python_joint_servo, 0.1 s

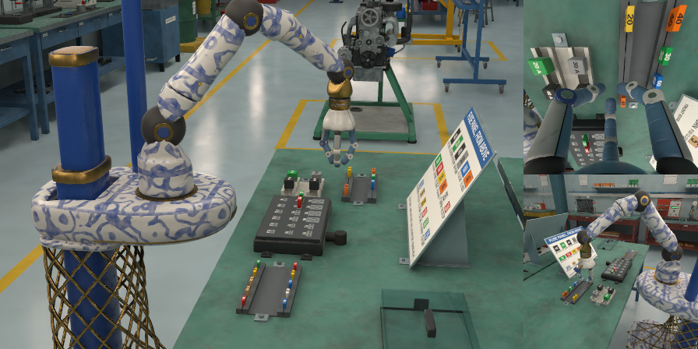R joints -18 32 17 95 -11 54 69, 478 252 91, 0 0 -100, 87 -50 0, 19, tips 0 -18 147, 15 9 147, -15 9 147. Torso joints 525. Base. Camera 630 -1707 705, -18 93 -32, 98 18 -1
arm.servo_j([-0.317, 0.562, 0.305, 1.660, -0.193, 0.949, 1.209])
arm.gripper.move(0.019)
arm.move_thumb(0.000, -0.018, 0.147)
arm.move_index(0.015, 0.009, 0.147)
arm.move_middle(-0.015, 0.009, 0.147)
torso.move(0.525)
base.move(0.000, 0.000, 0.000)

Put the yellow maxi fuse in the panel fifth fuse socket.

arm.servo_j([-0.403, 0.668, 0.294, 1.497, -0.209, 0.998, 1.268])
arm.gripper.move(0.018)
arm.move_thumb(0.000, -0.017, 0.147)
arm.move_middle(-0.015, 0.009, 0.146)
